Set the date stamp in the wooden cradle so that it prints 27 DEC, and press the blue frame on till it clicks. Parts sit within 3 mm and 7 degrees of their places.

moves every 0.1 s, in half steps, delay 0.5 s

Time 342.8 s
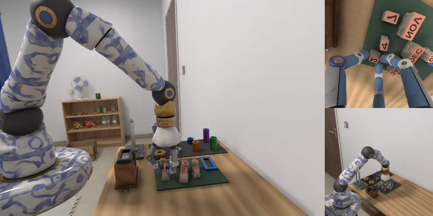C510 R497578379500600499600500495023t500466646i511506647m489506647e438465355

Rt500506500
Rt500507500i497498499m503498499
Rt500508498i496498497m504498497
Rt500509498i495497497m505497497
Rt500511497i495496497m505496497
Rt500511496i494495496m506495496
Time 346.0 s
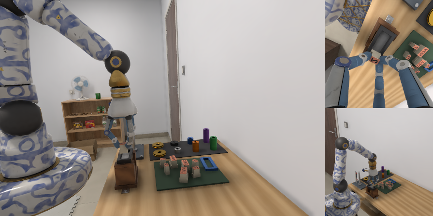C510 R464554381500600499599500512013t500474647i507505646m493505646e398444374

R502508494500502502500
R502510494
R502510496
R500510496500500502500
R500510496
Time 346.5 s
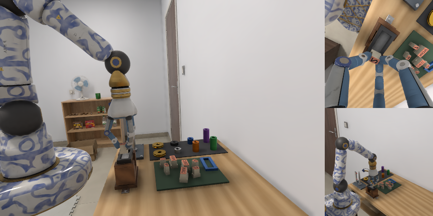C510 R464554380500600499599500513013t500474647i507505646m493505646e398444374

R500510496
R500508498
R500508498
R500508496
R500508498
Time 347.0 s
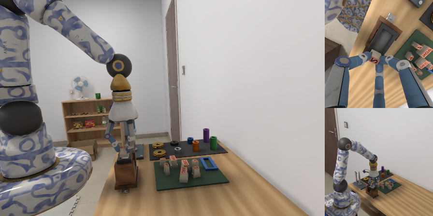C510 R464557379498600499599502513013t500474647i507505646m493505646e402444369

R500508498
R500506498
hold
hold
Rt500495499i503502500m497502500
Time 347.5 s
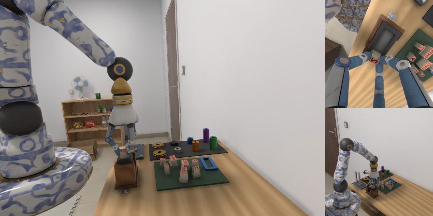C510 R464559379498600499599502513013t500474647i507505646m493505646e404445367

Rt500496499
Rt500496499
Rt500494499i503502500m497502500
Rt500494500i502500500m498500500
Rt500497500i501499500m499499500
Rt500500501
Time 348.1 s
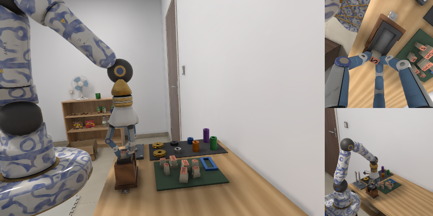C510 R465560378498600499599502512016t500472647i507506646m493506646e404445367

hold
hold
hold
hold
R502488500
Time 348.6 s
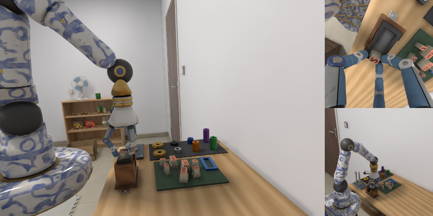C510 R464560378498600499599502513024t500466647i511506646m489506646e404445367

R504474502
R506454504500500498500
R513444511502498498500
R540462531502494494500
R567492549503492490500e547514457
R578516558503490488500e574526443
R576530560503490488500
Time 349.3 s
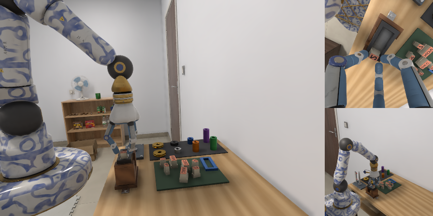C510 R465555379499600499599501513023t500466647i511506646m489506646e401444370

R568548553501492490500
R559564544500496494500
R547570538500498496500
R540566531500498496500
R528550522500498496500
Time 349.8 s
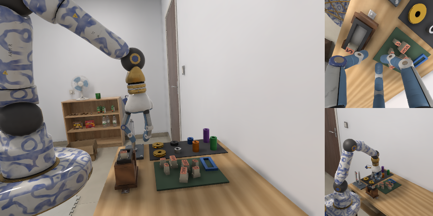C510 R481553391506600501598494520023t500466647i511506646m489506646e413448363

R517532513
R508516507
hold
R500500498500500498500
hold
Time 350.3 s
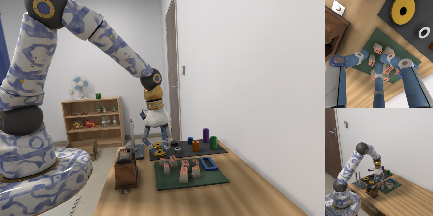C510 R493569400509600501597491522023t500466647i511506646m489506646e433458362

hold
R502508500
R502516498
R502524498
R500528498
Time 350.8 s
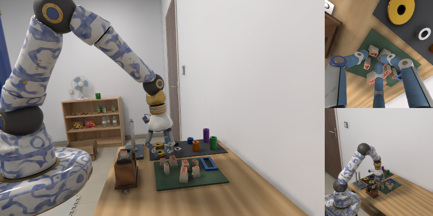C510 R494571401510599502597490523023t500466647i511506646m489506646e434459363

R498526500
R498520500
R498510500
hold
hold
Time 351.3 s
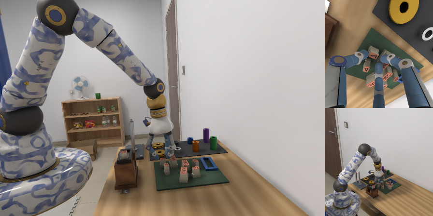C510 R495575400510599502597490523023t500466647i511506646m489506646e437461363

hold
Rt500506500i497498500m503498500
hold
Rt500507500i497498500m503498500
Rt500506499i496498499m504498499
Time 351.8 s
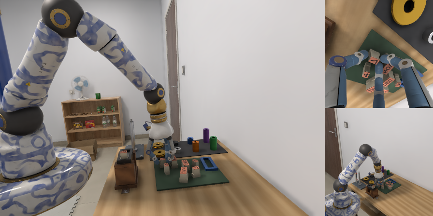C510 R495578400510599502597489522023t500466647i511506646m489506646e438462363

Rt500507499m504497498
Rt500508498i496497498m505497498
Rt500508498i496496498m504496498
Rt500510497i496494497m504494497
Rt500510497i496493497m504493497
Rt500511496i496492496m504492496
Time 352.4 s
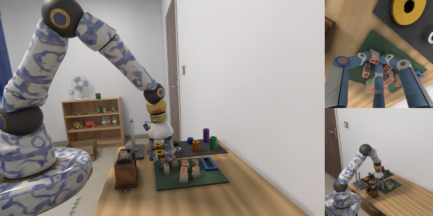C510 R495578400510599502597489522015t500472647i507505647m493505646e438462363

hold
hold
R498488500
R498474500
R500450498
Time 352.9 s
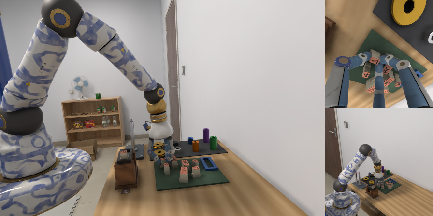C510 R495578400510599502597489522014t500474647i507505647m493505647e438462363

R498432496500502500500e463476489
R481424483500504500500
R462426467500508502500
R445436452500510502500
R436448445500512502500
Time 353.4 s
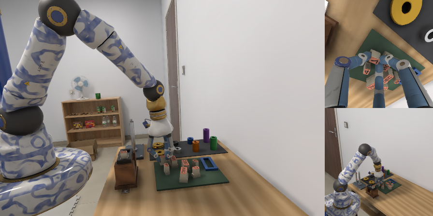C510 R495573400511599502597489523013t500474647i507504646m493504646e435460363

R426462448500510502500
R421478460500508502500
R422496474
R429506485
R445506490
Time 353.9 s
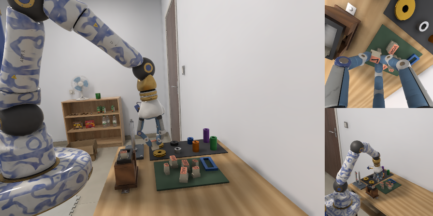C510 R484555391510599501598490516013t500474647i507504646m493504646e415449363

R462504495t500501499i496494496
R482506497t500502499i495494497m504496497
R494506500t500503499
Rt500507498
Rt500510497m503498498
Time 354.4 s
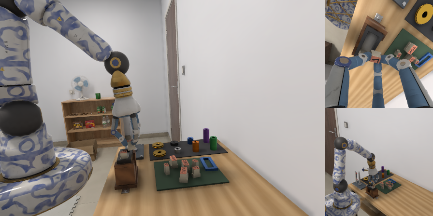C510 R466554385510599500599490512013t500475647i509505647m492501645e394443379

Rt500511497
hold
R500500498
R500502496504508504500
R501504492507516509500
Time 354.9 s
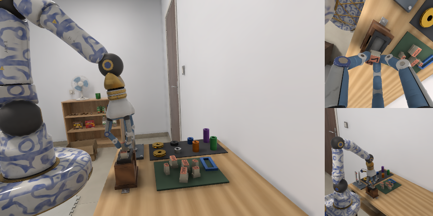C510 R464555384510600500599490512013t500473647i508504647m493499645e393443381

R503506488509520511500
R503508488511522511500
R503508490511524511500
R503508490509522511500
R501508492505514508500e521506463
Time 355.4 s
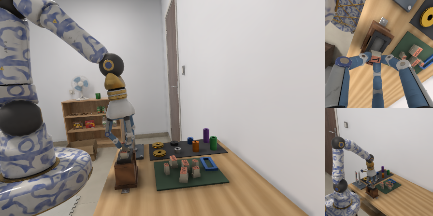C510 R464555384507600503600493506012t500475647i508505647m493499645e395443378

R500508494504506504500
R498510496t500501499m501499500
R498514496m499500501
R498500504t500502498i495495497m497500502
Rt500505497i496497497m493502504
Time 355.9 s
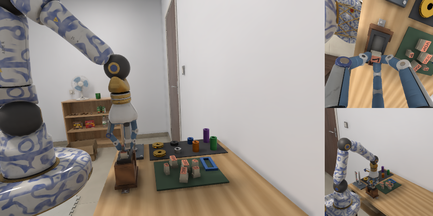C510 R464557382498599510599503488012t500475647i508505647m494499644e401445368

Rt500508497i496495497m493502504
Rt500510497i498494498m497501502
hold
hold
R498496504t500501501
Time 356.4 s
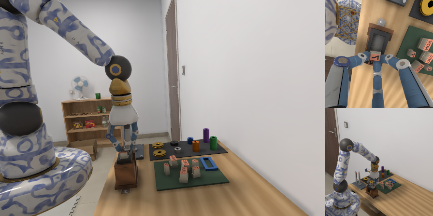C510 R464557382498599511599503487012t500473647i508504647m495498643e402445367

R498490506t500501501i497494498
R498492506t500503501i498494498
R500496502t500506499
Rt500509497
Rt500507497i498495498
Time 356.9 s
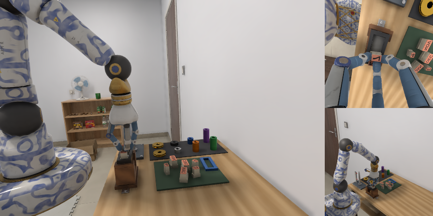C510 R464557382498599511599503487012t500475647i508505647m494498644e401445367

hold
R500502496508502503500
R501504490516504505500
R501506486520504505500
R501508490520504505500
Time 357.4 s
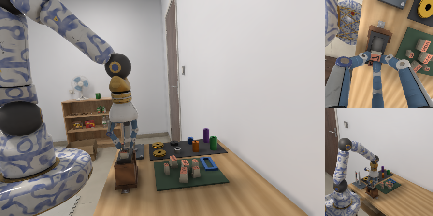C510 R464556382498599511599503487013t500475648i508505647m492499645e401445368

R500510494514504503500t500501499
R500512494t500502498m497501502
R498512496t500502498i498495498m494502503
R500498502t500504498i498497499m494502504
R498498506t500507497i499497499m492503505
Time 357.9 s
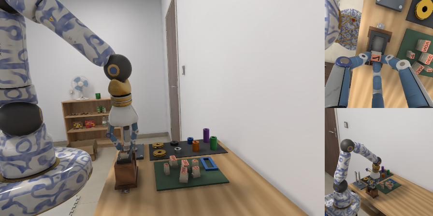C510 R464557381495597524598509485012t500475647i508505647m494498644e403446361

R498500504t500510497i498495498m493502504
hold
hold
Rt500500501
R498502504
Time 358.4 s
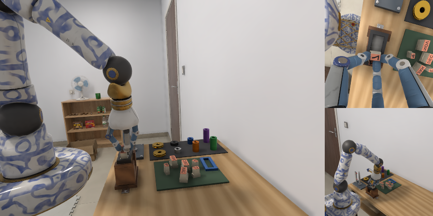C510 R464557381495596526598510484012t500473646i509504648m496497643e404446360

R498498506
R497494508t500504499
R498494504t500507498
Rt500508497m499500501
hold
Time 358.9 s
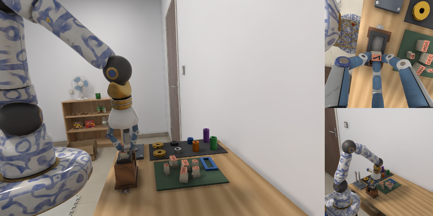C510 R464557381495596526598510484013t500473647i510504648m495497643e404446360

hold
Rt500501499
Rt500502499
R498502498502504500500t500503499
R496504494502514498500t500506498
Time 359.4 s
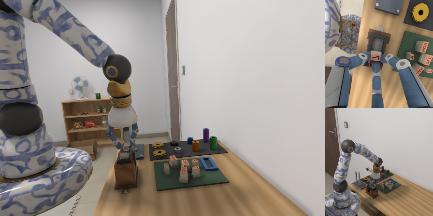C510 R464556382495596526598510484014t500474647i510505648m491498645e403446361

R496506494502516496500t500508497
R496510496502512496500t500510497m497501502
R498512496
R500500500500500500500t500501500
Rm494502503
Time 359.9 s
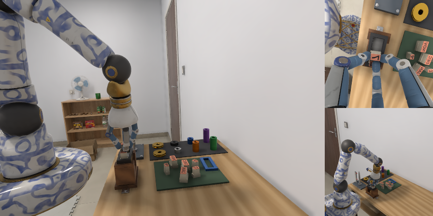C510 R464557381496596527598509480014t500473647i510504647m493497644e402446362

R498500502500500500500
R498502500t500504499m497501502
Rt500507497
Rt500509497
hold
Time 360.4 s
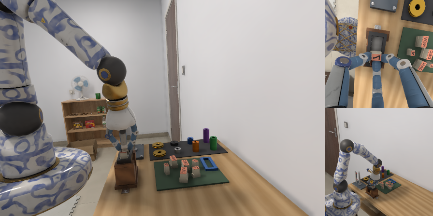C510 R464557381499596528597508476013t500474647i510504648m495496643e401445363

hold
R498498502
R498492506
R500492506
Rt500501500
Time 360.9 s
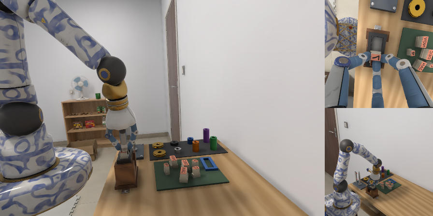C510 R464557381499596528597508475012t500475647i510505648m496496643e401445363

R500498500
Rt500501499
Rt500504498
R500502498t500506497
R500506494500502500500t500508497
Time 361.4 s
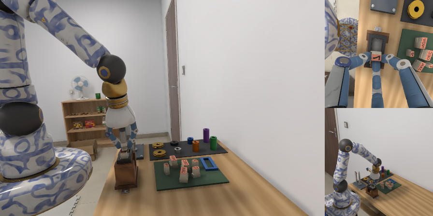C510 R463556382499596528597508475014t500475647i510505648m493497645e400445365

R501508492
R498510494
R498512496t500502501m497501502
R498512496t500503500m494502503
R500498502t500504500i498495498m494502504
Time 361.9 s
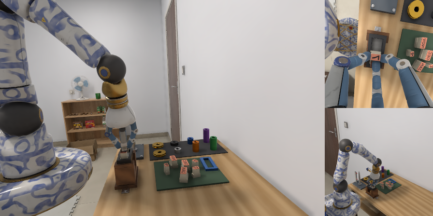C510 R463556381499596528596508475014t500474646i510504648m493497645e401445364

Rt500507498i498497499m491503505
Rt500509497i498495498
Rm495501503
hold
hold
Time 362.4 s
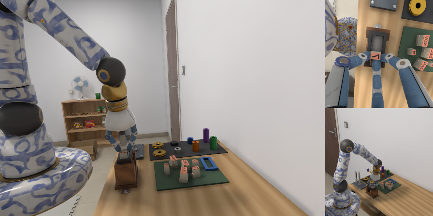C510 R464558380499596528596508474013t500473648i511504648m497495642e401445363

R498496504
R497492508
R498494506t500499500m497501502
Rt500499499m498500501
hold
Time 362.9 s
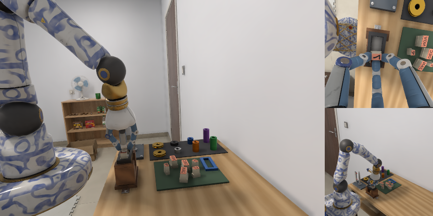C510 R464557380499596528596508474013t500476647i512505649m496495643e401445363

Rt500502498m499500500
Rt500505497i498495498
R500502496502504502500t500508497
R501506492504508504500
R501508492502508502500
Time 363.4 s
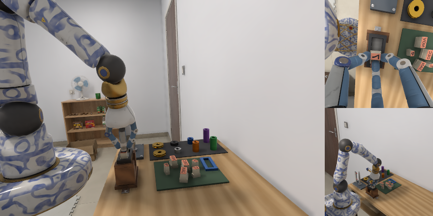C510 R463556381499596528596508475017t500472647i511503648m491496646e400445365

R500510494t500503502m497501502
R500512496500502500500m495502503
R500514496i498495498m492503504
R500498500t500506499i499496499m492504505
Rt500508497i500497499m490505506
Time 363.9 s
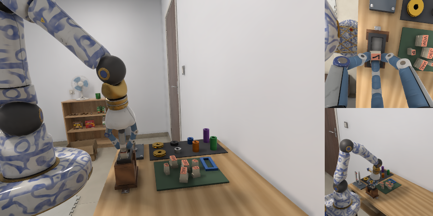C510 R463557380499596529595510471015t500474646i512504648m494495644e401445363

Rt500506497i499495498m490504505
hold
Rt500499498
Rt500498499m493503504
R498500502t500499499
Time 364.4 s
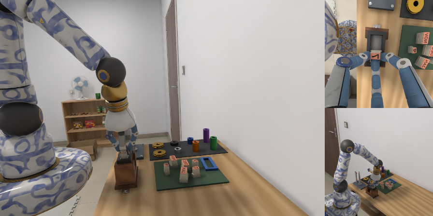C510 R464557380499596529595510470016t500474648i514504649m495494643e402446362

R498496504t500503498i497496498
R498494506t500508497
R500496504t500510497i496496498m495501502
hold
hold
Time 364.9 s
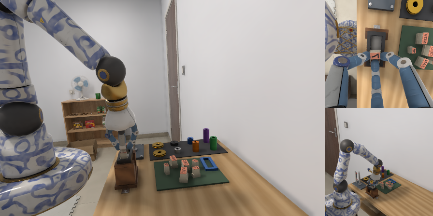C510 R464557380499596530595510470018t500472647i514502648m494494643e401445363

Rt500501502
Rm498501501
Rt500502502
Rt500505500
Rt500507497i498495498
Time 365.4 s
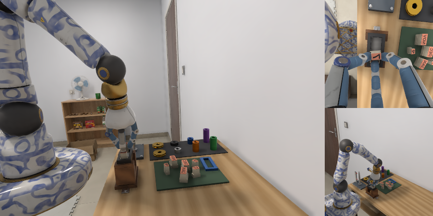C510 R464556381499596529595510470017t500476646i514504649m490495645e401445364

Rt500504498i498494498
hold
hold
hold
hold
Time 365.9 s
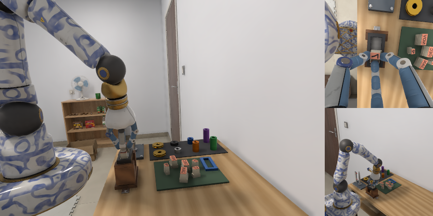C510 R464556381499596529595510470018t500474649i513503648m490495645e401445364

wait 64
R500496500498502504500
R500492500497504508500
R500490500495504510500t500503498
R500490498495504510500
R500494500497504508500t500503498
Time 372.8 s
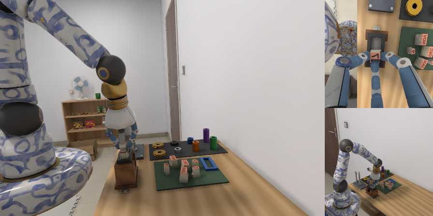C510 R464556381499596529595510470019t500473648i514502648m490495645e401445364

Rt500505497
Rt500506497
Rt500509497i498494498
Rt500510497m500507500
Rt500509498
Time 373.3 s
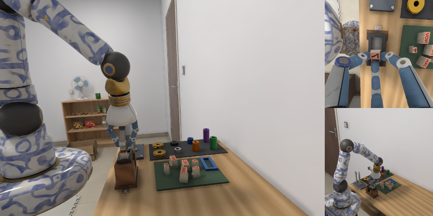C510 R463554380493596527593516466020t500472648i514502648m489496646e402446363

Rt500508498i496493497m499507501
Rt500507499m497507502
Rt500506499m496506502
Rm496505501
Rt500505498m496503501
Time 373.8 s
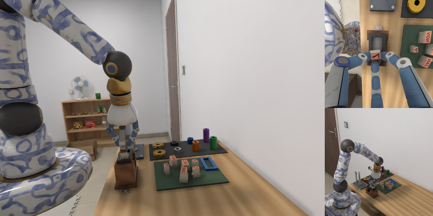C510 R463554380493596527593517466019t500476646i516503649m489499646e403446363

Rt500504497m495503501
Rt500502498m495503501
hold
hold
hold
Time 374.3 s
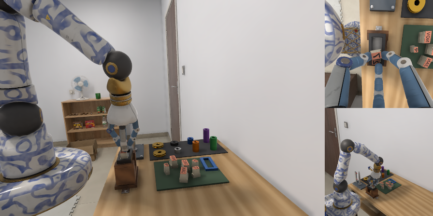C510 R463554380493596527593517466023t500476647i517503650m485508648e403446363

R500500500500500498500
R498502498500508494500
R494506496501514492500
R492508495501518490500
R494510496501518488500
